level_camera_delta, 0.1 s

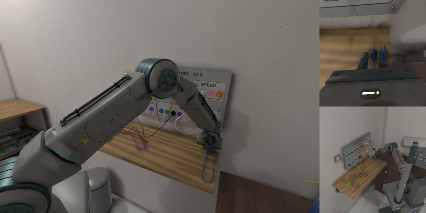R 268 464 667, 22 80 57, 93 1 -37, 26. Base. Camera 487, 1 34 94, 100 -2 0

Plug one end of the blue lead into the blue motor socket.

R501508500500500500500 B500500500
